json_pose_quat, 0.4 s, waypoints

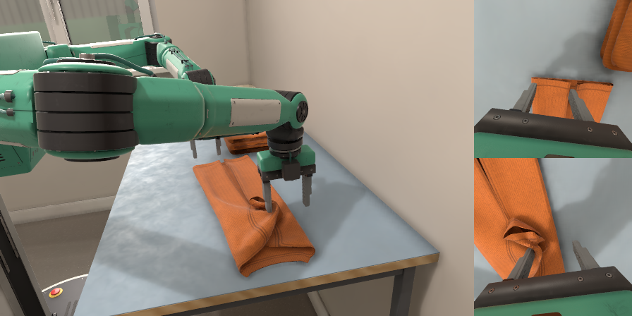R 672 -311 45, 1 1 -100, 100 -7 1, 72. L 544 33 53, -1 0 -100, 100 -7 -1, 61. Base. Camera 461 -898 428, 17 90 -40, 97 -22 -9
{"right": {"position": [0.672, -0.311, 0.045], "rotation": [0.001, 0.732, 0.681, 0.005], "gripper": 0.072}, "left": {"position": [0.544, 0.033, 0.053], "rotation": [0.003, -0.730, -0.683, 0.002], "gripper": 0.061}, "base": [0.000, 0.000, 0.000]}

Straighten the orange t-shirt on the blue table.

{"right": {"position": [0.635, -0.309, 0.081], "rotation": [0.000, 0.732, 0.682, 0.005]}, "left": {"position": [0.544, 0.033, 0.054]}}
